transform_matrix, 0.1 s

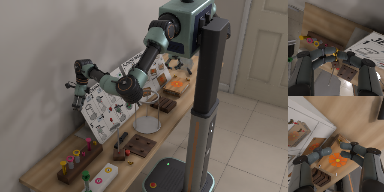R 272 -390 107, 1 2 -100, -76 -64 -2, 19, tips 0 -18 129, 12 17 130, -12 18 131. L 396 492 261, 7 22 -97, 32 -93 -19, 3, tips 0 11 129, 12 -9 130, -12 -9 130. Base. Camera -539 1473 1229, 41 -72 -56, -87 -50 1
right matrix: 0.645 -0.764 0.013 0.272 -0.764 -0.645 0.016 -0.390 -0.004 -0.020 -1.000 0.107; gripper: 0.019; thumb: 0.000 -0.018 0.129; index: 0.012 0.017 0.130; middle: -0.012 0.018 0.131
left matrix: 0.944 0.323 0.070 0.396 0.301 -0.927 0.223 0.492 0.136 -0.189 -0.972 0.261; gripper: 0.003; thumb: 0.000 0.011 0.129; index: 0.012 -0.009 0.130; middle: -0.012 -0.009 0.130
base: 0.000 0.000 0.000

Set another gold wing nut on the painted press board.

right middle: -0.012 0.018 0.130
left matrix: 0.944 0.323 0.069 0.397 0.301 -0.927 0.223 0.492 0.136 -0.189 -0.972 0.260; gripper: 0.000; thumb: 0.000 0.007 0.127; index: 0.012 -0.005 0.129; middle: -0.012 -0.006 0.129
base: -0.002 -0.001 -0.006
